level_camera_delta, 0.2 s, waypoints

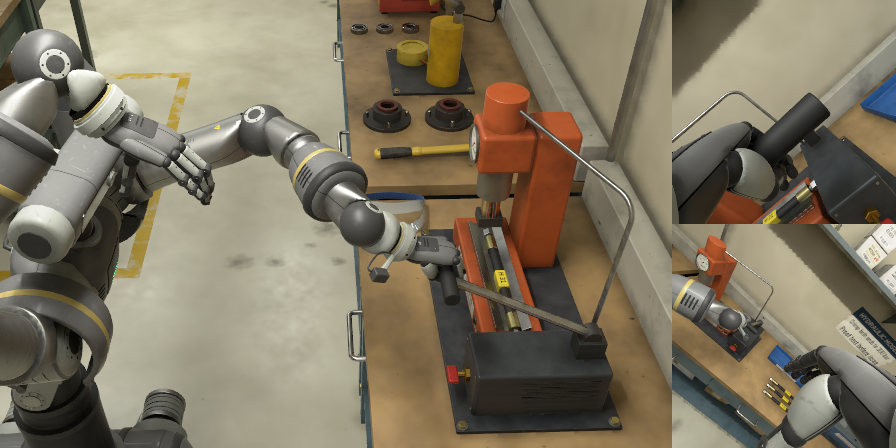R -212 551 748, 0 100 0, 100 0 2, 81, tips 13 -10 103, 18 89 104, 3 90 105, -11 90 102, -24 88 86. L 188 893 927, 34 94 1, -94 34 -3, 0, tips 13 -51 95, 19 -41 102, 4 -38 103, -10 -39 101, -23 -43 92. Camera 1146, 0 63 78, 100 1 0

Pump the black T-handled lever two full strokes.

R500500500 L481551499500500500501t503489494i498509496m501504498r500501500l500500500
